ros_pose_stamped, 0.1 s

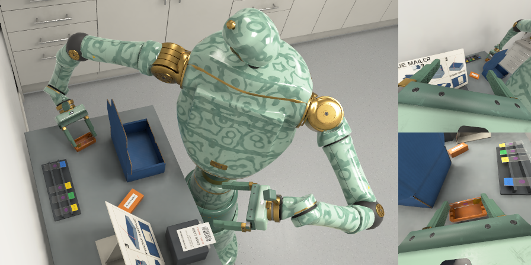R 118 -514 35, 45 72 -53, 84 -54 -2, 74. L 395 43 416, 9 -93 -35, -99 -7 -7, 110. Base. Camera 968 2 1435, -60 -7 -80, -30 94 15
right_pose: {position: {x: 0.1177, y: -0.5140, z: 0.0355}, orientation: {x: -0.769, y: -0.414, z: -0.423, w: 0.240}}
right_gripper: {position: 0.0744}
left_pose: {position: {x: 0.3950, y: 0.0429, z: 0.4156}, orientation: {x: 0.589, y: -0.574, z: 0.436, w: 0.366}}
left_gripper: {position: 0.1100}
base: {forward: 0.0000, left: 0.0000, turn_left: 0.000}

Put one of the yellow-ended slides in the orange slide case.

right_pose: {position: {x: 0.1174, y: -0.5140, z: 0.0354}, orientation: {x: -0.770, y: -0.414, z: -0.423, w: 0.240}}
right_gripper: {position: 0.0712}
left_pose: {position: {x: 0.3948, y: 0.0434, z: 0.4158}, orientation: {x: 0.588, y: -0.574, z: 0.436, w: 0.366}}
base: {forward: 0.0001, left: -0.0002, turn_left: 0.000}
